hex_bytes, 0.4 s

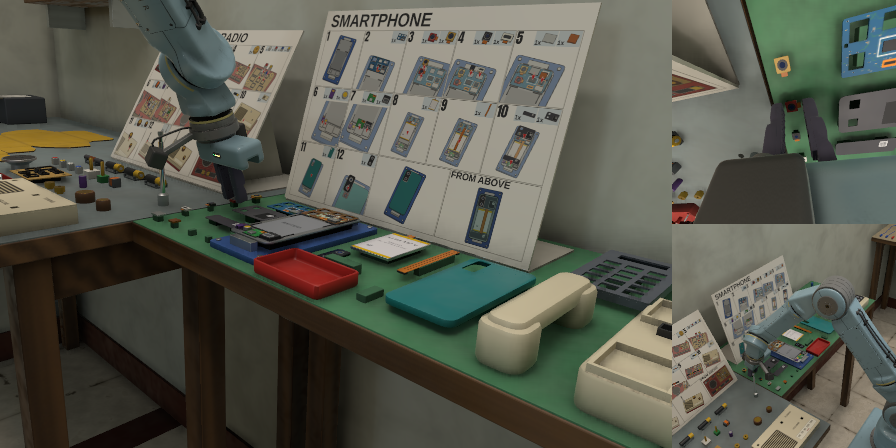R -151 198 840, 19 96 20, 72 0 -69, 19. Camera 222, 1 28 96, 100 -4 0

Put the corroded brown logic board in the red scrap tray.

8588D96F58007A4801BB4
